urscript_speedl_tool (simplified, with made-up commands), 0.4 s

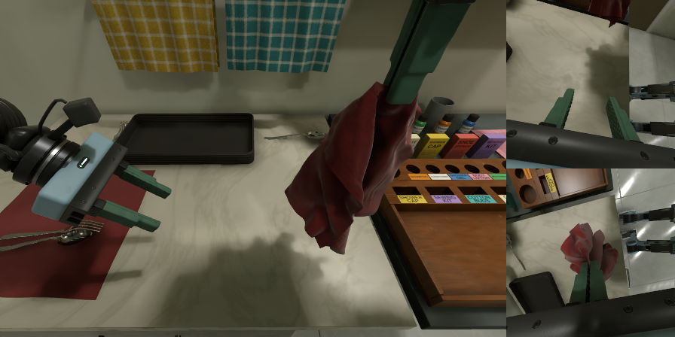R 131 85 189, 2 100 -1, -1 -1 -100, 2. L -147 273 192, 72 70 0, 0 0 -100, 50. Base. Head 0 45. Camera 1207, 0 71 71, 100 0 0

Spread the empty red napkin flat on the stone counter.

right: speedl(in_tool([-0.079, -0.007, -0.015, 0.00, 0.00, 0.00]), a=5)
right: rq_move(251)
left: speedl(in_tool([0.061, 0.005, 0.062, -0.01, 0.52, 0.00]), a=5)
left: rq_move(140)
set_base([0.000, 0.000, 0.000])
set_head([0.00, 0.00])
